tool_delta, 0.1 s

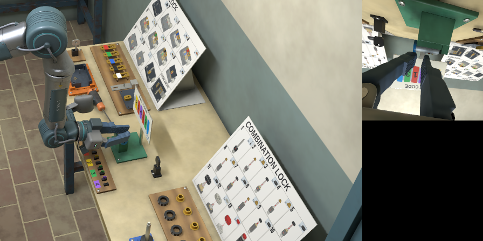R -11 1421 1391, 88 26 39, -38 -11 92, 15. Camera 1515, 8 69 71, 99 -12 0

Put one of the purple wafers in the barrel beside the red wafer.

R500500500500500500501
